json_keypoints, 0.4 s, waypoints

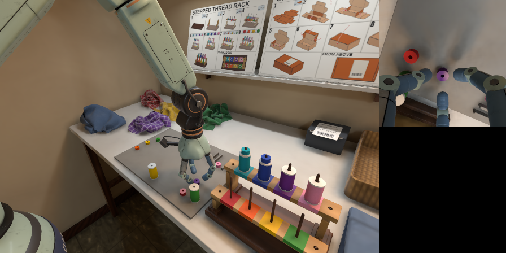R 426 -113 822, 0 -1 -100, 100 0 0, 36, tips 0 -26 146, 23 13 146, -23 13 146. Base. Camera 108 -431 1228, 62 64 -46, 69 -72 -8
{"arm": {"points": [425.6, -111.8, 942.2, 398.2, -112.7, 822.1, 454.2, -112.7, 822.4], "thumb": [0.0, -25.9, 146.2], "index": [22.5, 12.9, 146.3], "middle": [-22.6, 13.0, 146.2]}, "base": [0.0, 0.0, 0.000]}

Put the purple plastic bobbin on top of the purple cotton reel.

{"arm": {"points": [425.4, -111.9, 927.5, 402.2, -112.8, 807.4, 449.8, -112.8, 807.6], "thumb": [0.0, -21.9, 146.2], "index": [18.5, 11.0, 146.3], "middle": [-18.6, 11.0, 146.2]}}
